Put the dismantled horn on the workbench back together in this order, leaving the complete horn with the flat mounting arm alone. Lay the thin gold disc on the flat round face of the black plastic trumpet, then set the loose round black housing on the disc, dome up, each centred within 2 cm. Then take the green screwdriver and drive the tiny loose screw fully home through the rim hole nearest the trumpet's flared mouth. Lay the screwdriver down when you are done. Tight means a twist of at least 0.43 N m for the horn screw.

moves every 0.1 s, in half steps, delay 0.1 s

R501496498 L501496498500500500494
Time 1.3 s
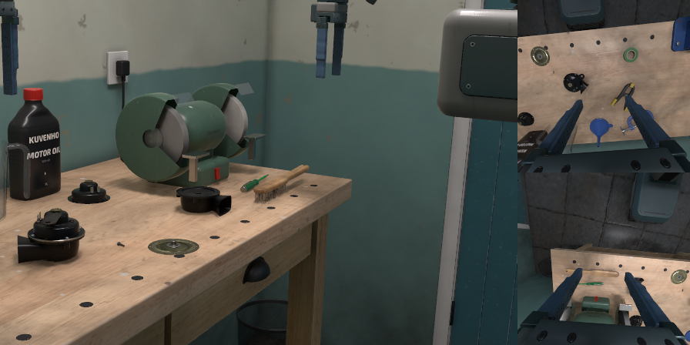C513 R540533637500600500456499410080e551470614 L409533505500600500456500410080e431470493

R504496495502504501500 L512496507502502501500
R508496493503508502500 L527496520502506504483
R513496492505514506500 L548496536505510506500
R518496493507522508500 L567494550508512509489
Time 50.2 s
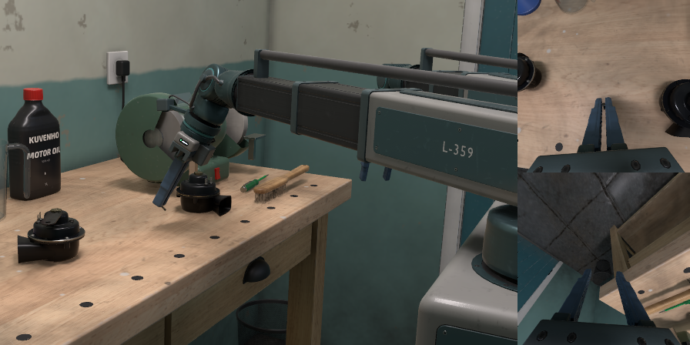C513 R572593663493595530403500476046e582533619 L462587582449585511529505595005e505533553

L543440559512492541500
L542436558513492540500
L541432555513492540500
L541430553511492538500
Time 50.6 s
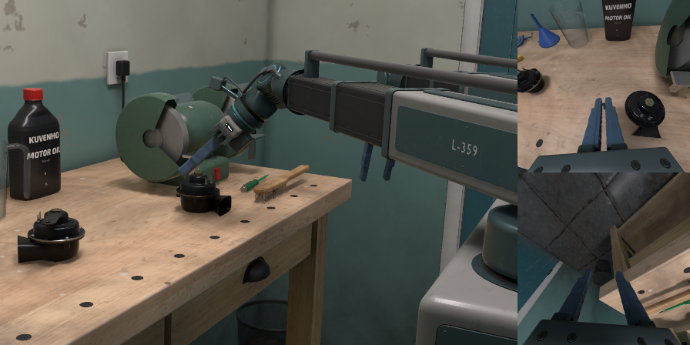C513 R572593663493595530403500476046e582533619 L471574596425564514522504598005e526533563

L541426553511492538500
L539424551513492537500
L540424550513492537500
L538426546509492534500
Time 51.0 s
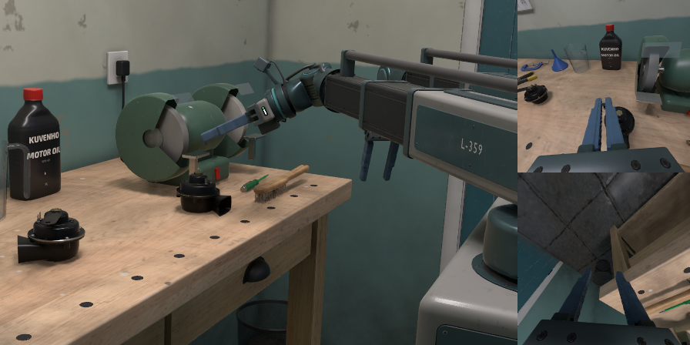C513 R572593663493595530403500476046e582533619 L480559608409540514515500599005e541533574

L531438535507494528500
L521454523506496519500
L508474509504498511500
hold
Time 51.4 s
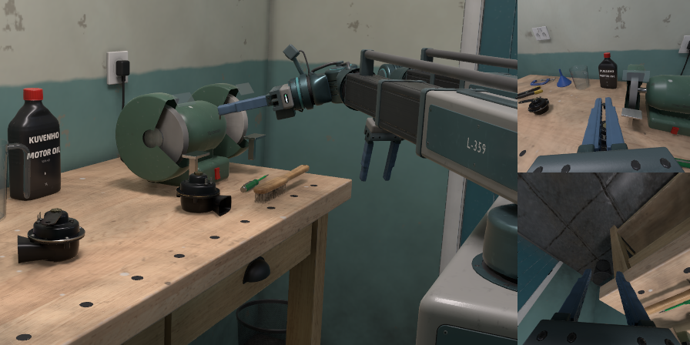C513 R572593663493595530403500476046e582533619 L485550614404526512512498599005e548533581

L500496497
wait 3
L501496496
L502496494
hold
hold
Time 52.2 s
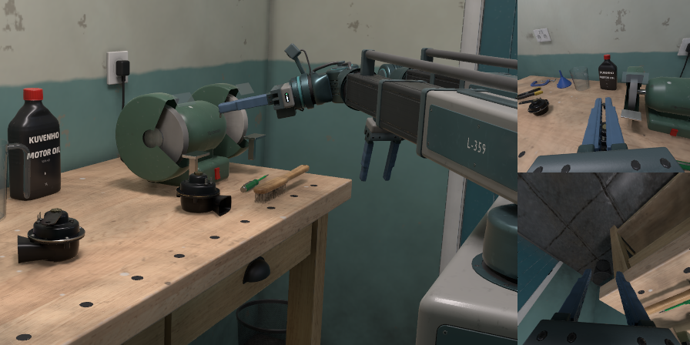C513 R572593663493595530403500476046e582533619 L485549614404525512512498599005e548533581

L500496497
R501500498 L500500497
R501510498e499514502 L500510497e500514503
R500522497e500528500 L501524498e500528503
R500536497e499536502 L501536498e500536503
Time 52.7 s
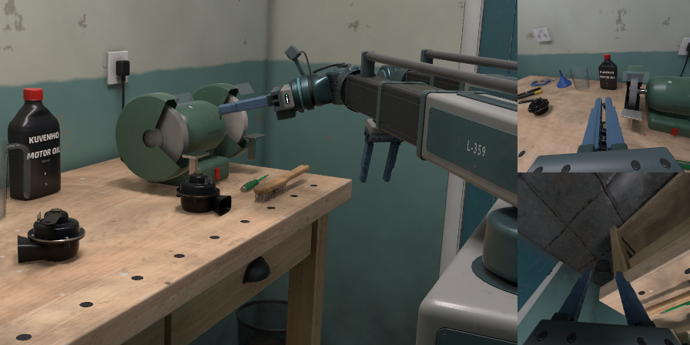C513 R572595663493595530403500476046e582536619 L485551614404525512512498599005e548536581

R501546498e498542506 L501548496e499542502
R501552498e498544509 L501552496e499544502
R501552498e498544506 L500550497e499544502
R500550497e499542504 L501548498e499542504
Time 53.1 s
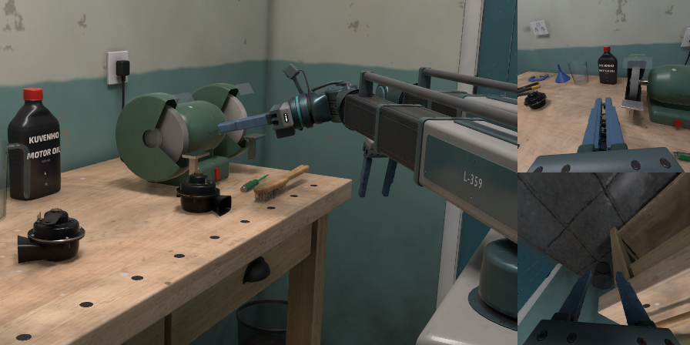C513 R572604663493595529403500476046e582544619 L485561614404526512512498599005e548544581

R500548497e500542500 L501544498e500542503
R501548498e500542500 L501542498e500542503
R501548498e499542502 L500542497e500542503
R501550498e499542502 L501544496e502542501
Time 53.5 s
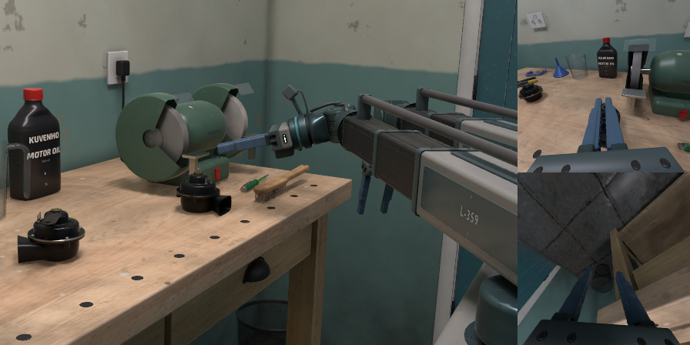C513 R572615663493595529403500476046e582556620 L485572614404527512512498599005e548556581

R500550497e499542502 L501544496e502542501
R500548497e500542500 L501542498e500542503
R501540498e501542496 L501536498e502542504
R501526498e502532494 L501522498e503532502
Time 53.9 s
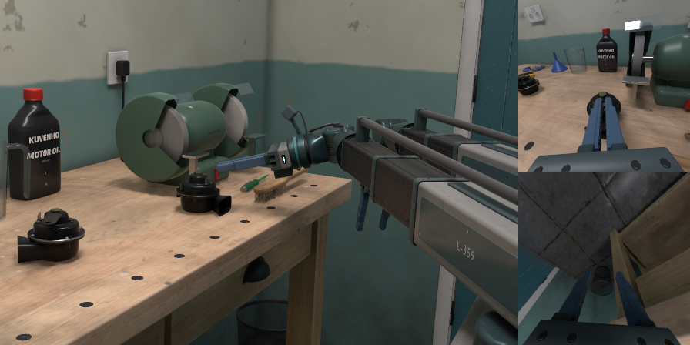C513 R572624663493595529403500476046e581564620 L485580614404526512512498599005e548564581

hold
hold
L501496496
hold
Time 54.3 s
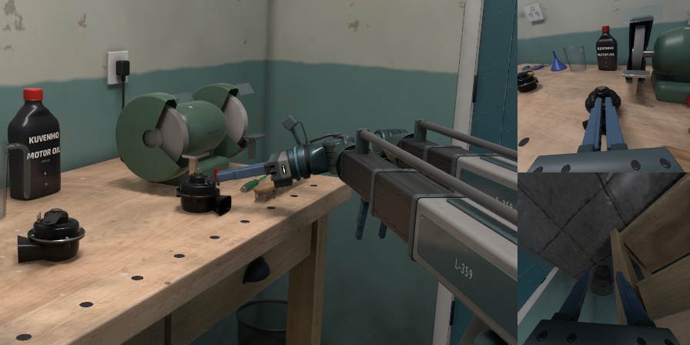C513 R572628663493595530403500476046e582568619 L485584614404525512512498599005e548568581

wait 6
L498496499
hold
hold
hold
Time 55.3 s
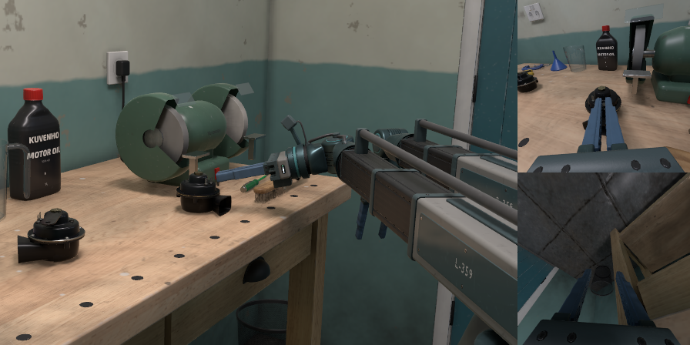C513 R572628663493595530403500476046e582568619 L485584614404525512512498599005e548568581

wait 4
R501500498 L501500498
R501510498e500514500 L501508498e500514503
R501516498e500522500 L501516498e500522503
R500514497e500518500 L500514497e500518503
hold
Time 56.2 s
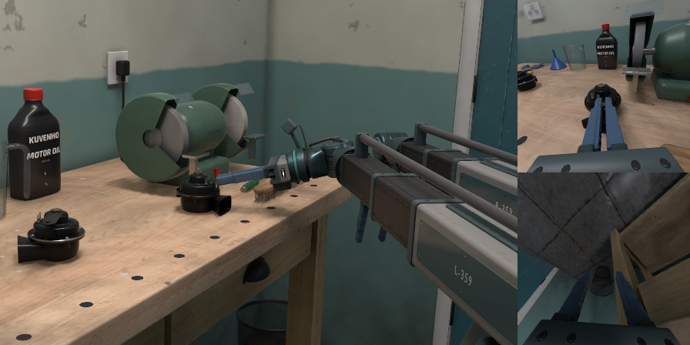C513 R572631663493595530403500476046e582571619 L485587614404525512512498599005e548571581

hold
hold
R501494498 L500498497
R501492498 L500494497
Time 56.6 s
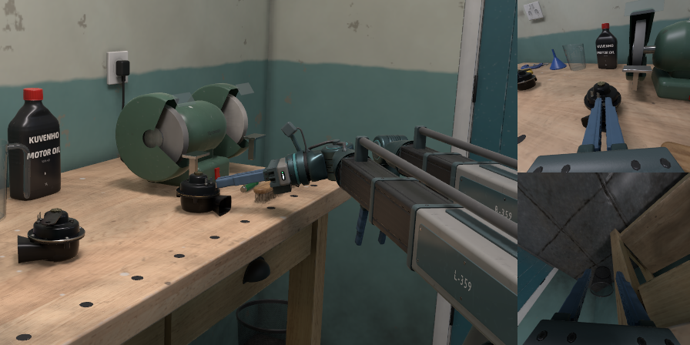C513 R572631663493595530403500476046e582571619 L485587614404525512512498599005e548571581

R501490498
L501494498
hold
hold
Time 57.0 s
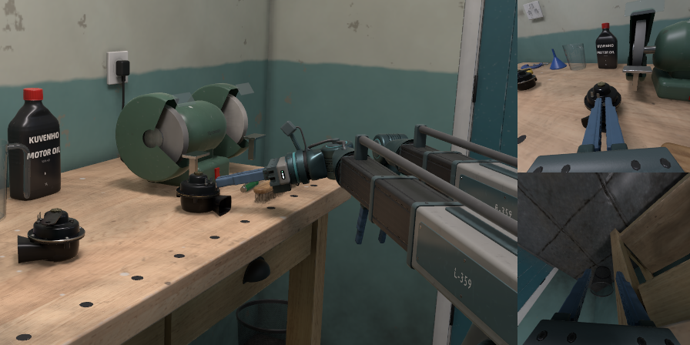C513 R572630663493595530403500476046e582571619 L485587614404525512512498599005e548571581

hold
L501496496
L502496494
hold
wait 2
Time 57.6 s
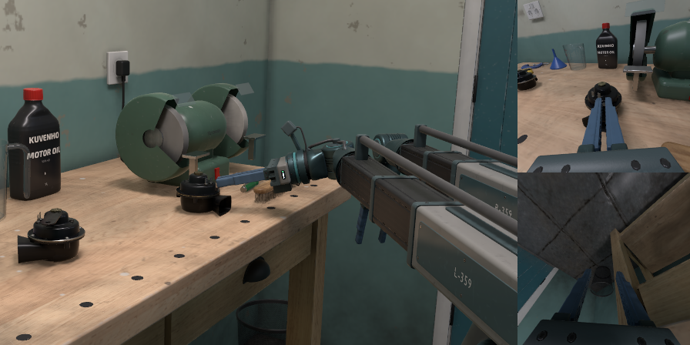C513 R572630663493595530403500476046e582570619 L485586613404525512512498599005e548570581

R500498497
R500500497 L501500498
R500502497 L501502498
hold
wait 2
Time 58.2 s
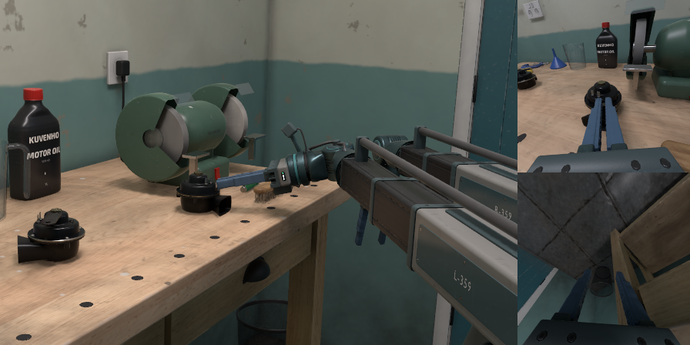C513 R572631663493595530403500476046e582571619 L485587614404525512512498599005e548571581

hold
R501498498
L500498497
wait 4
R501498498 L502498497
R501500498 L502500497
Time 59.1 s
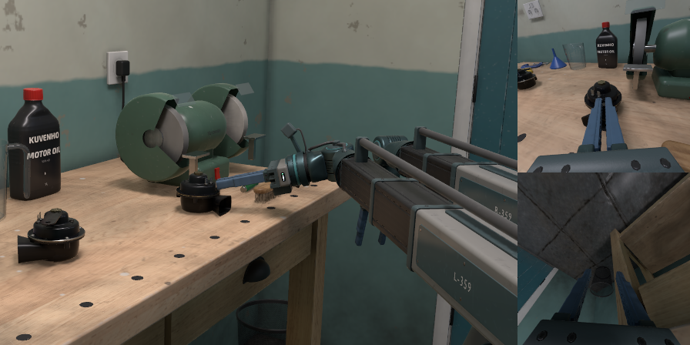C513 R572632663493595530403500476046e582572619 L485588613404525512512498599005e548572581

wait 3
L501496498500500500510
L500496497500500500508
hold
hold
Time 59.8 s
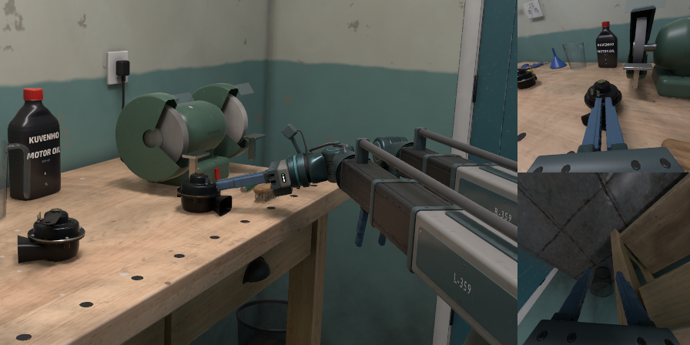C513 R572632663493595530403500476046e582572619 L485588613404525512512498599005e548572581

L501496498
hold
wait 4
R500494497 L500494497
R500486497e499490502 L500486497e499490502
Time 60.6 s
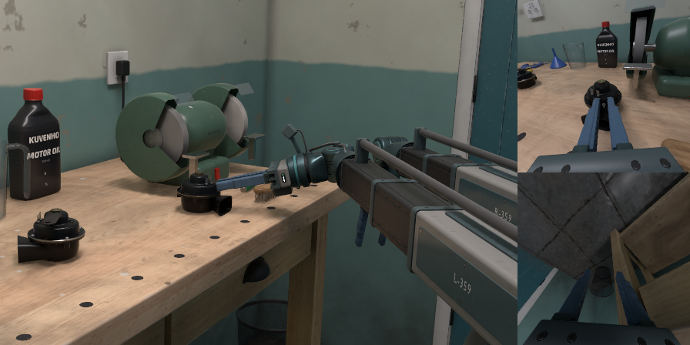C513 R572632663493595530403500476046e582572619 L485588613404525512512498599013e548572581

R501472498e499478502 L500474497e500478503
R501460498e499464502 L501460498e500464503
R501450498e501458498 L501450498e502458501
R500442497e502456494 L502442497e502456501
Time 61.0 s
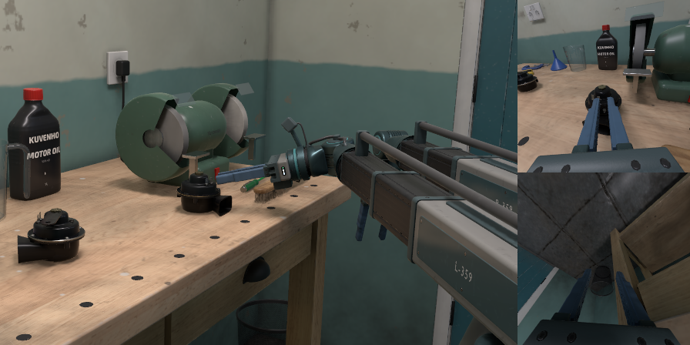C513 R572626663493595530403500476046e582565619 L485582614404525512512498599013e548565581

R500438497e500456493 L501440496e502456501
R501440498e501458496 L500444497e502458501
R501442498e500458500 L501448498e500458503
R501440498e500458500 L501446498e500458503
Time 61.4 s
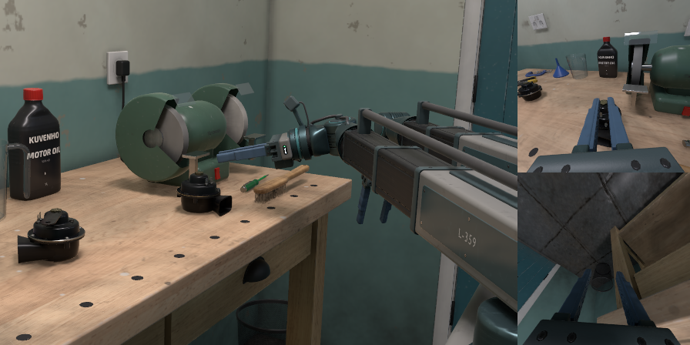C513 R572617663492594532403500476046e582557618 L485572613404523512512498599013e549557581

R501442498e500458500 L500448497e500458503
R501442498e500458500 L500448497e500458503
R500442497e500458500 L500448497e502458501
R500442497e500458500 L502448497e502458501
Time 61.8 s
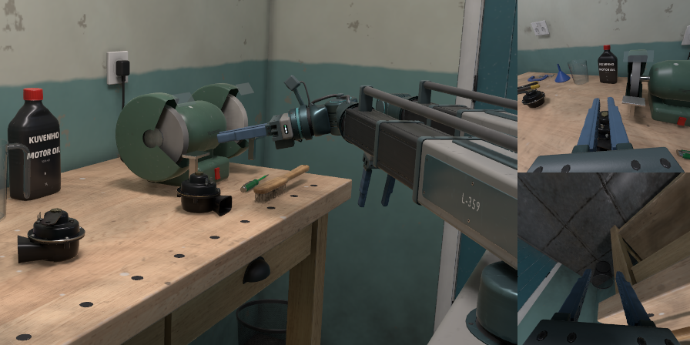C513 R572606663492594532403500476046e582545618 L485561613404523512512498599013e549545581

R501442498e500458500 L502448497e502458501
R501442498e500458500 L501448498e500458503
R501444498e499458502 L500450497e500458503
R500454497e498458506 L500460497e499458502
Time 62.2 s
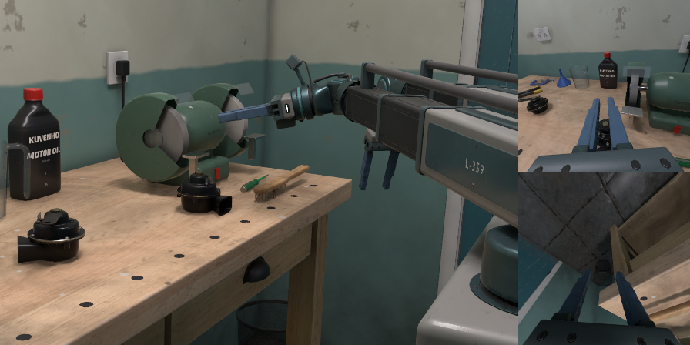C513 R572596663492595532403500476046e582535618 L485551614404523512512498599013e549535581

R500468497e498470506 L500472497e499470502
hold
R501496498
hold
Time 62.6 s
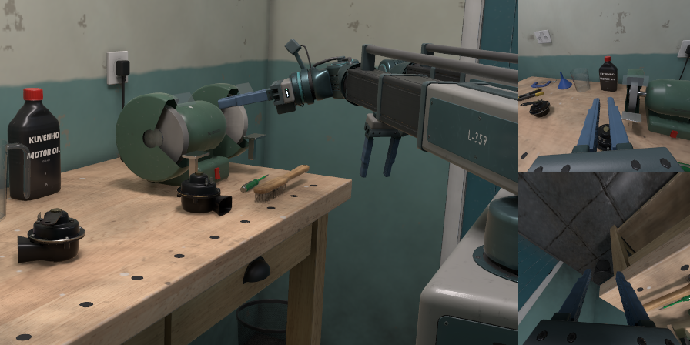C513 R572591663493595530403500476046e582531619 L485547614404525512512498599013e548531581

hold
hold
R484492508504502501497 L508514496504496491503
R466488522508502503493 L514534495510492480505
R449486539511498506500 L515552496516488472500
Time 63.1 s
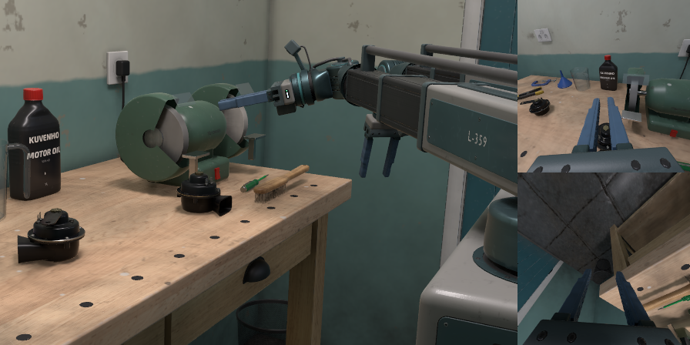C513 R570591665492594532403500477046e579531620 L486550613405529511510495599013e549531582

R438484554512494507492 L518566496519484464509
R435484564511488508500 L522574497521482458500
R437486568510484510492 L526576499523482455504
R440486568508482509492 L527574500523482455500
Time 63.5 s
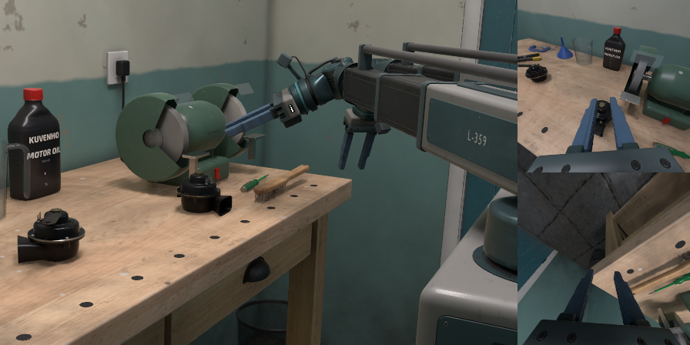C513 R558589675486591538404498472038e573531626 L489563613414550507497482598022e547531584

R440488568504482508494 L528568499523482455503
R438492564501486506500 L528564499525482453500
R436494557499492504497 L529558501525482453504
R429498542497504500500 L529550501523482455500
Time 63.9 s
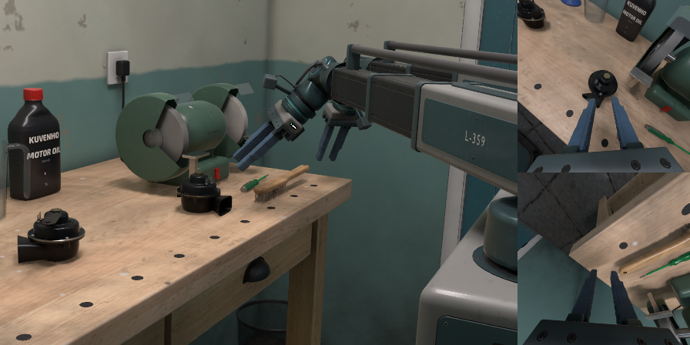C513 R542587692476589539409493460022e562531645 L496580614437577508472468590033e539531584

R428500526494516498500 L530542503523482455503
R436500510495524496500 L529534501525482453500
R446498495497530498500 L530524503525482453500
R455498484497532498500 L530516503523482455500
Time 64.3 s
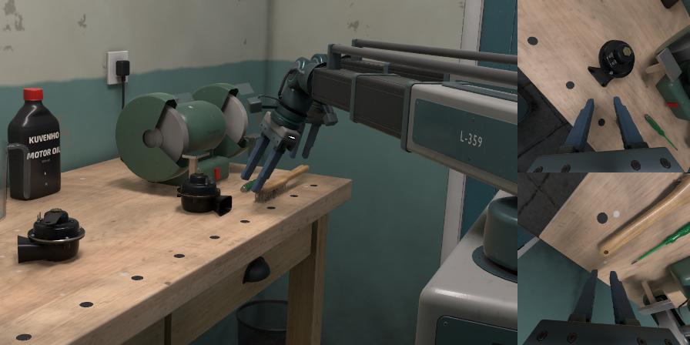C513 R527589697483591538404493472022e545531649 L502589615465592517448466578036e529531579

R460498480498534496500 L532506504523482455503
R463498480498534496500 L531498505525482456500
R465498477498532496500 L529490504523482455500
R469498475498532496500 L531480505525482453500
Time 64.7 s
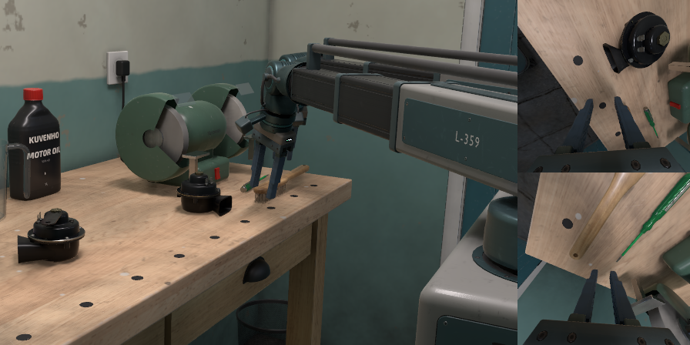C513 R519589694494592538400495495022e534531647 L508591616490595529430472566039e522531574

R470498473497532498500 L529472504526482455500
R470498473497532498500 L529464504524484458500
R470496473497532498500 L526460505521484461500
R475496479497526498500 L521460505518486466500
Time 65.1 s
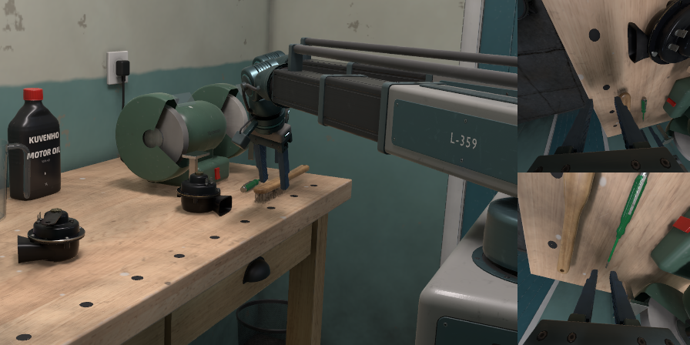C513 R512590689505593536402498519022e521531643 L515586618516587547415488551039e514531565

R483496482498518499500 L514466501513490475500
R493496490501510498500 L508480499508496486500
hold
R500496497500500500500
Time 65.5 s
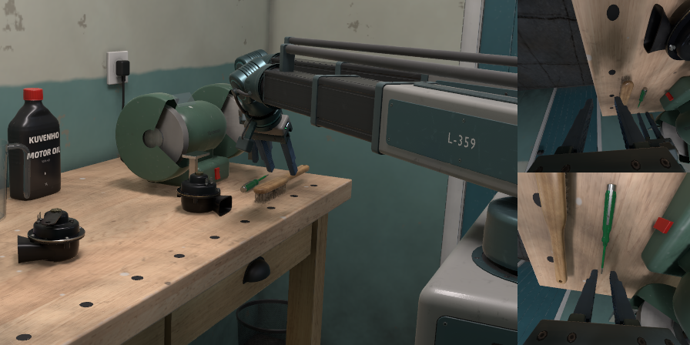C513 R509590685513593534406500534022e514531642 L518580619528577557410500544039e510531560

hold
hold
R501494498
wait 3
R504494501
R509496502497500500500
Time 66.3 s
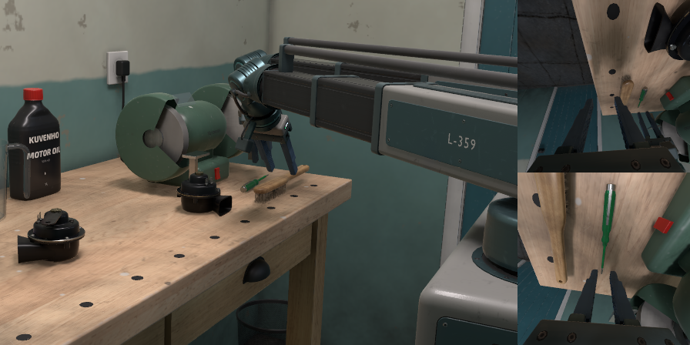C513 R508590686512593534406500534022e514531642 L518580619528577557410500544039e510531560

hold
hold
hold
R501498498 L501500498
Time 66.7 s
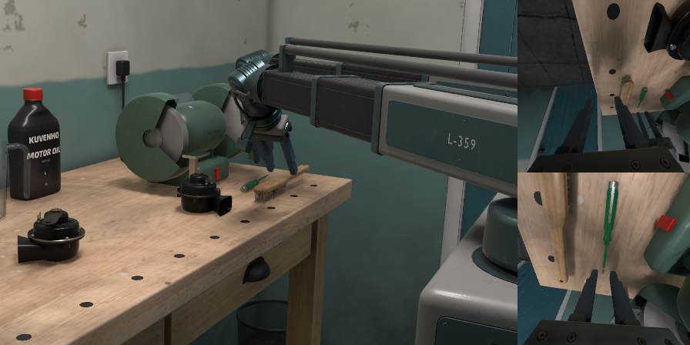C513 R509590686512594533406500534022e515531643 L518580619528577557410500544039e510531560

R501512498e500516500 L501512498e500516503
R501528498e500532500 L501528498e500532503
R501536498e500542500 L501538498e499542502
R501534498e500538500 L500536497e500538500
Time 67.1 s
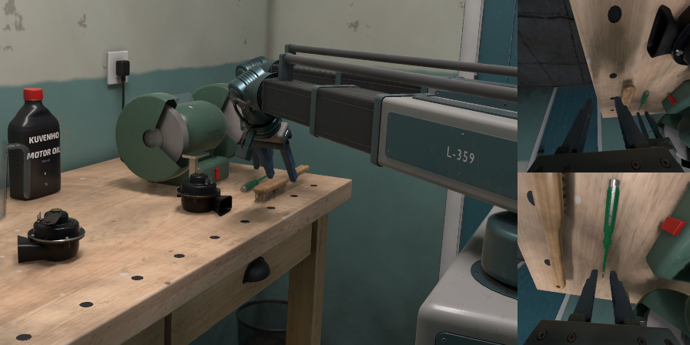C513 R509596686512594533406500534022e515537643 L518586619528577557410500544039e510537560

R501520498e500526500 L500522497e500526500
hold
R501494496 L502496497
hold
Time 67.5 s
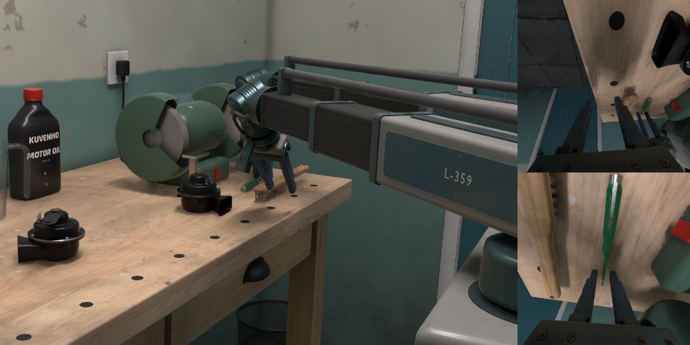C513 R509600686512594533406500534022e515540643 L518589619528577557410500544039e510540560

hold
hold
R501494498502500501478
hold
hold
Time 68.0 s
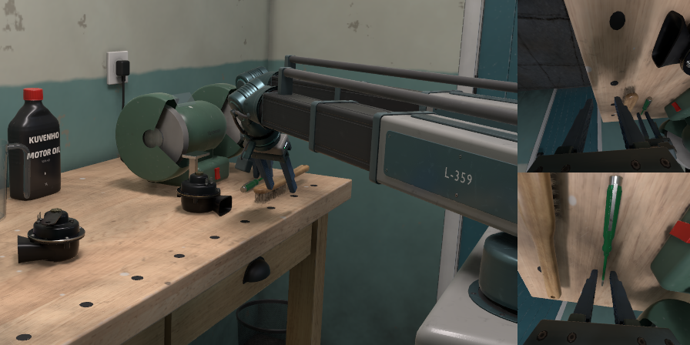C513 R509600686512594533406500534022e515540643 L518589619528577557410500544039e510540560

hold
hold
hold
hold
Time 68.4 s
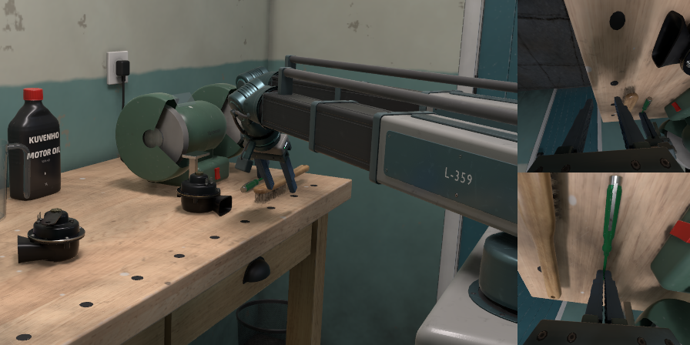C513 R509600686512594533406500534002e515540643 L518589619528577557410500544039e510540560

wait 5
R501494498 L500494497
R501486498e498492503 L500486497e500492500
R501474498e498478503 L501474498e499478502
R501460498e499466502 L501462498e500466503
R502450497e497460498 L501450498e498460499
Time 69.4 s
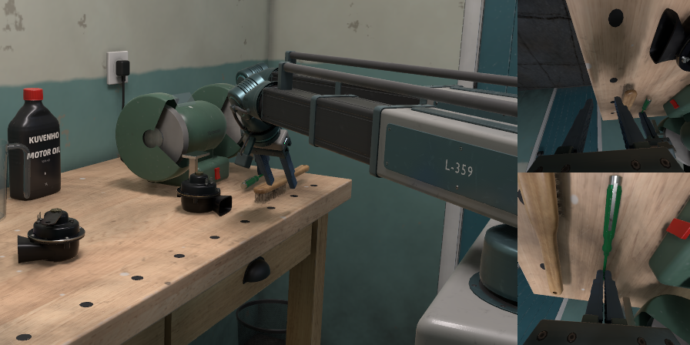C513 R510595686512594533406500534002e515536643 L518585619528577557410500544039e510536560

R501440496e496456495 L501442496e496456495
R500438497e495456494 L501440496e498456493
R500438497e496456499 L500442497e498456496
R501442498e497458500 L501446498e500458500
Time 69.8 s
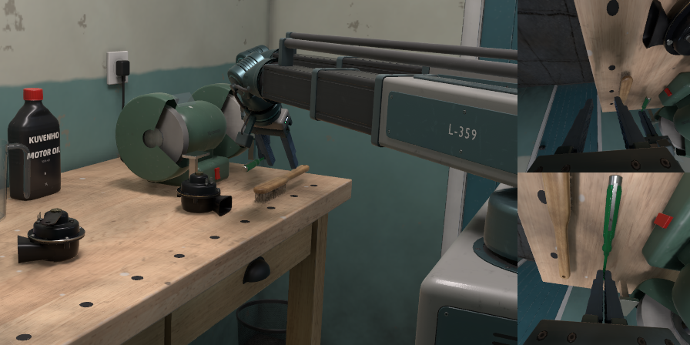C513 R510585686512593535406500534002e515526642 L518574619529576558410500544039e510526559

R501440498e497458500 L501444498e500458500
R500442497e498458503 L501446498e500458500
R501442496e497458500 L500446497e500458500
R501442496e497458500 L501446496e500458500
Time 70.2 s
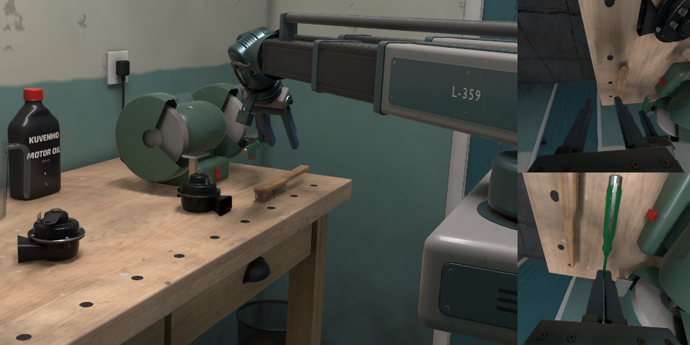C513 R509575686512593535406500534002e515516642 L518564619529576558410500544039e510516560

R501442498e499458502 L501446496e500458500
R501442498e498458503 L501446498e500458500
R501442498e499458502 L501446498e500458500
R501446496e498458503 L502450497e500458503
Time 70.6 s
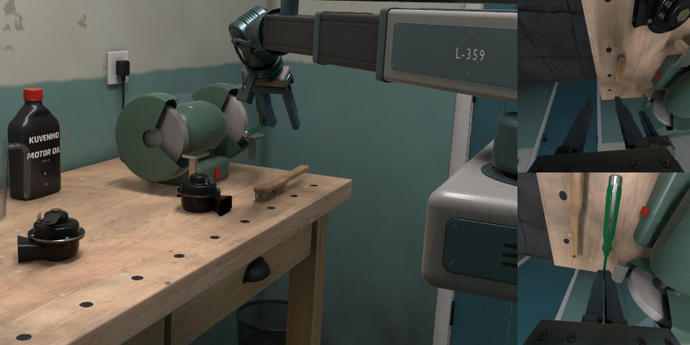C513 R510565686512593535406500534002e515506642 L518554619529576558410500544039e510506560

R501454496e498458509 L501458496e502458507
R501468498e500472507 L500472497e501472506
L501488498
hold
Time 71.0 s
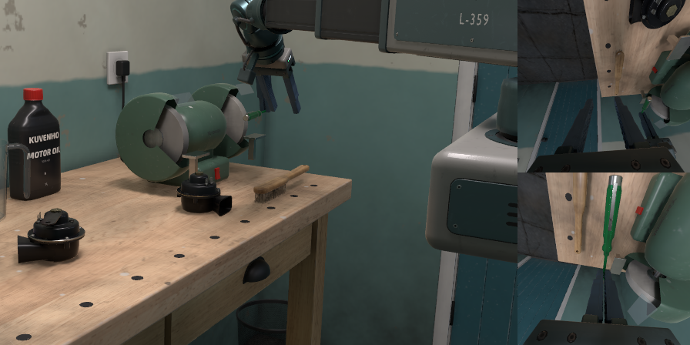C513 R509559686512594533406500534002e515500643 L518549619528578557410500544039e510500560

hold
hold
R502496494
R508500483493502502500
R513504470486502505500
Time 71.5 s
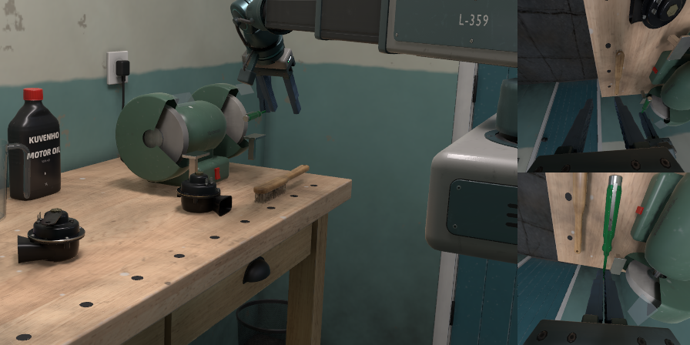C513 R510560686512594533406500534002e516500643 L518549619528577557410500544039e510500560

R517508453478502509500
R521510441470504513500
R523508435468504513500
R523502435468504513500
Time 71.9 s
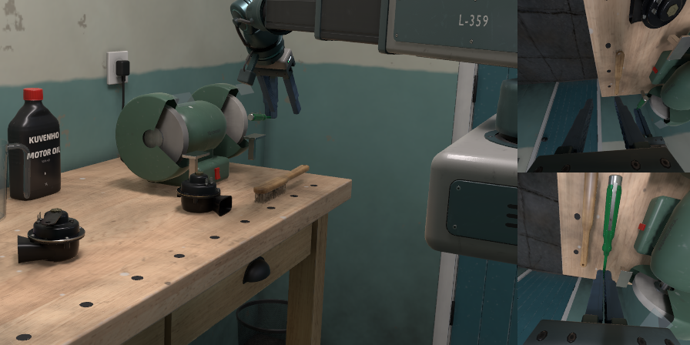C513 R513562677506598518407499536002e521500643 L518549619528577557410500544039e510500560

R525498436470504513500
R523494435470504513500
R523488435468504513500
R523484435468504513500
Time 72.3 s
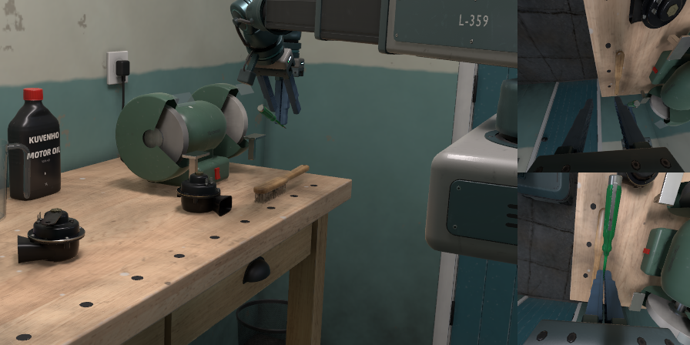C513 R519563662495600492408499540002e534500643 L518549619528577557410500544039e510500560

R525480436470504513500
R525476436470504513500
R522472437470502513500
R522468439470502513500
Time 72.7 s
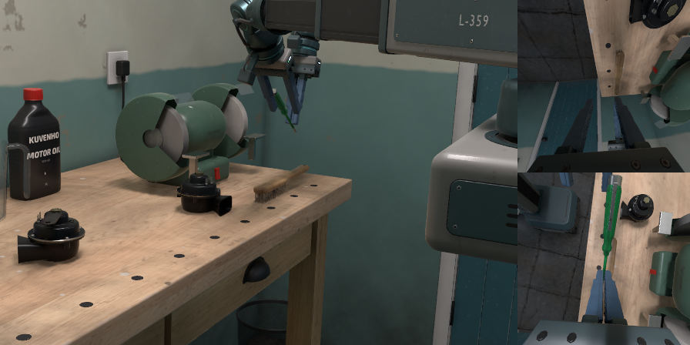C513 R524560648485594470409499542002e544500643 L518549619528577557410500544039e510500560

R518470449476502509500
R515476464482502507500
R507484480490502503500
hold
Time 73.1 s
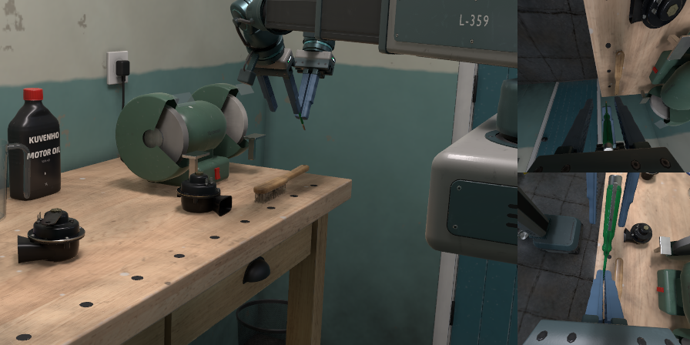C513 R527555639478587455410500544002e550500642 L518549619528577557410500544039e510500560

hold
hold
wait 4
L505496506
L511496518
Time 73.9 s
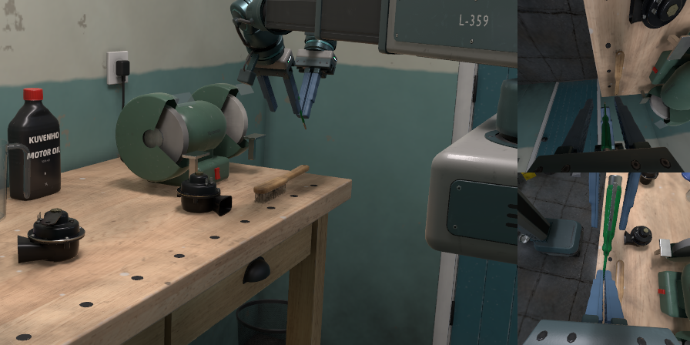C513 R527555639478587455410500544002e550500643 L518549619528577557410500544039e510500561

L517496530
L523496537
L525496541
L523496539
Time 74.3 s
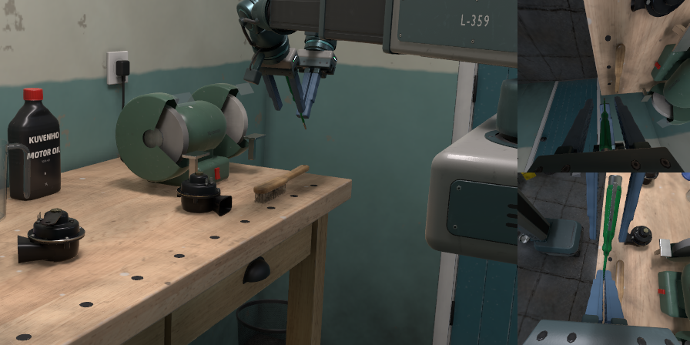C513 R527555639478587455410500544002e550500643 L522549627528577557410500544039e514500569

L519494531
L515494521
L507494510
hold
